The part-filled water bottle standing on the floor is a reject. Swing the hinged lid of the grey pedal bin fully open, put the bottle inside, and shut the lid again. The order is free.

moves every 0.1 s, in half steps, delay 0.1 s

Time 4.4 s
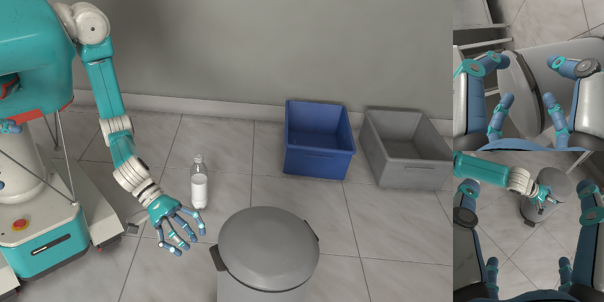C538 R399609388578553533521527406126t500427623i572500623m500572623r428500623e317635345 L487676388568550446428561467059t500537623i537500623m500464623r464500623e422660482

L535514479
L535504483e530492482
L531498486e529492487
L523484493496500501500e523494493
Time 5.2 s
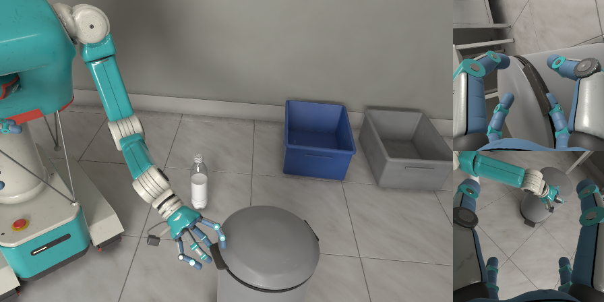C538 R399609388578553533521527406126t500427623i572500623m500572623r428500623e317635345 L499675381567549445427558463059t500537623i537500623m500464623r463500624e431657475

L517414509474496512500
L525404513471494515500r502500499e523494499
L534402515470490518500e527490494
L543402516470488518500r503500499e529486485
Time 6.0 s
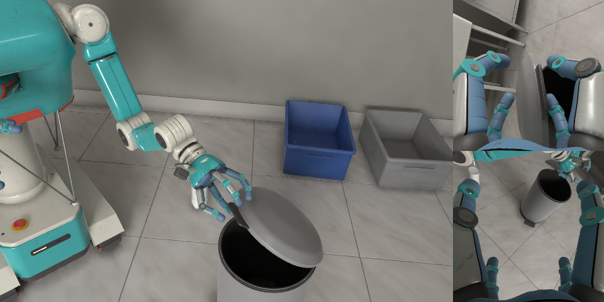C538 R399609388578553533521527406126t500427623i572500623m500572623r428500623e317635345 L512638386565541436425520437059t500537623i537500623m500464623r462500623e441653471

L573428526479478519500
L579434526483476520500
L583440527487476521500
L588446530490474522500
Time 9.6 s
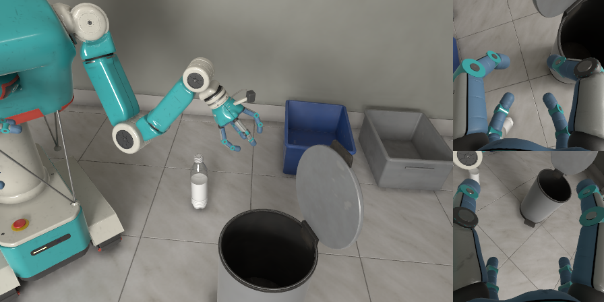C538 R399609388578553533521527406126t500427623i572500623m500572623r428500623e317635345 L519643451560579488528465411059t500537623i537500623m500464623r464500623e437653467

L445550579496480507500e429526536
L445550579496480507500e425522535
L445552579496480507500e422516534
L445552579495480506500e420510533
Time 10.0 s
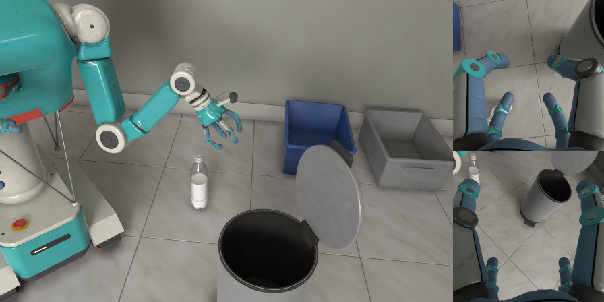C538 R399609388578553533521527406126t500427623i572500623m500572623r428500623e317635345 L507655468558582493542464417059t500537623i537500623m500464623r464500623e422659475

L445552579497480505500e418506531
L445550579497480505500e422502545
L446550577497480505500e422498574
R499496502 L446554577497480505500e419492591
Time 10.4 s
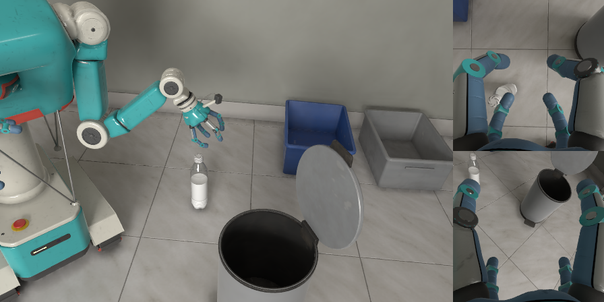C538 R399609388578553533521527406126t500427623i572500623m500572623r428500623e317635345 L495666486555584499555463425059t500537623i537500623m500464623r464500623e404660483

L447560574497480505500e420482593
L450566569497478505500e424474586
L457572559497478503500e435470574
L466576548497480503500e451472559
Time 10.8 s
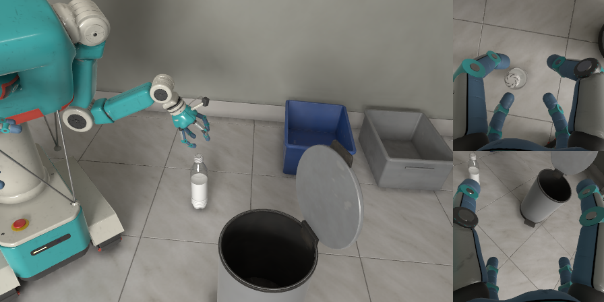C538 R399608388578553533521527406126t500427623i572500623m500572623r428500623e317634345 L484680502551586506567464435059t500537623i537500623m500464623r464500623e387657503

L480564529499484502500e472482531
L491546513498490501500e489492514
L497524503e496498507
L498506501500498500500e501500504
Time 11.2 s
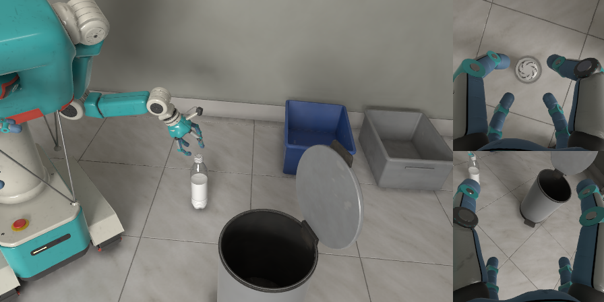C538 R399608388578553533521527406126t500427623i572500623m500572623r428500623e317634345 L479694509549587511575465445059t500537623i537500623m500464623r464500623e380653511

Le502500499
L500496500
L502500499
L504516501
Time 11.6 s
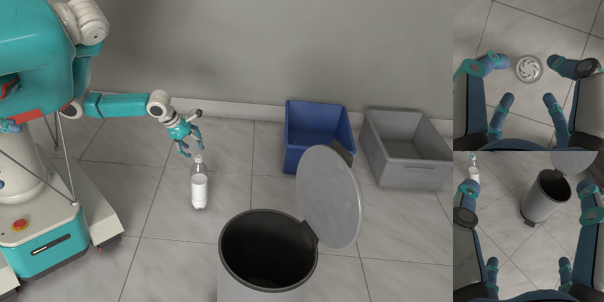C538 R399608388578553533521527406126t500427623i572500623m500572623r428500623e317634345 L479695509549587512576465445059t500537623i537500623m500464623r464500623e380653511

L509534502
L511546503
L512548505t500495500i495500500m500505500r504500500
L512542505r505500500
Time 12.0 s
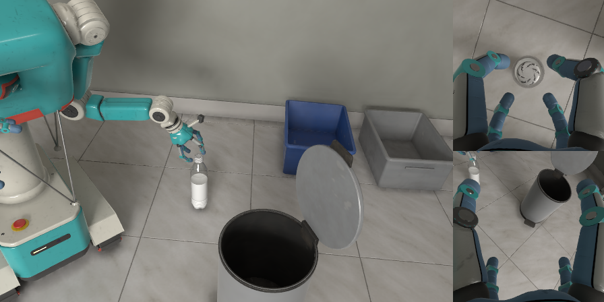C538 R399609388578553533521527406126t500427623i572500623m500572623r428500623e317635345 L480702510549587511576465445059t500537623i537500623m500464623r464500623e382653510

L509532502t500495500i495500500m500506500r505500500
L504516501t500495500i495500500m500506500r505500500
L501504502t500495500i495500500m500506500r505500500
Lt500495500i495500500m500506500r505500500
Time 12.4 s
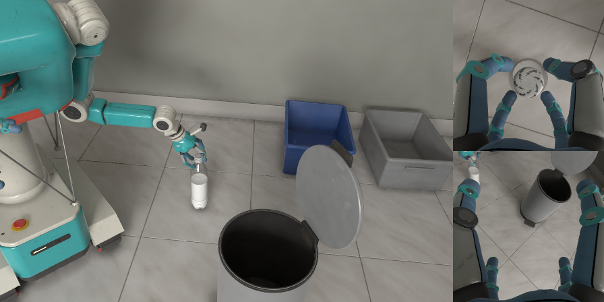C538 R399609388578553533521527406126t500427623i572500623m500572623r428500623e317635345 L482709510549587511576465445047t500531623i531500623m500470623r469500623e384654510

Lt500495500i495500500m500506500r505500500
Lt500495500i495500500m500506500r505500500
Lt500495500i494500500m500506500r505500500
Lt500499500i494500500m500506500r505500500
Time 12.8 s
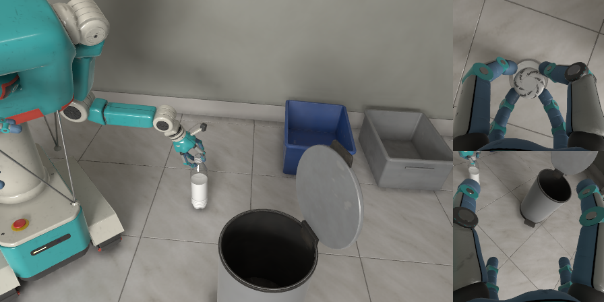C538 R399608388578553533521527406126t500427623i572500623m500572623r428500623e317634345 L482709510549587511576465445034t500525623i526500623m500477624r475500623e384654510

Li497500500m500501500r505500500
Lt500498499i498500499m500503499r501500500
Lt500491496i489500495m500511495r509500496
Lt500484494i480500491m500521490r518500491
Lt500481491i474500486m500526485r524500486
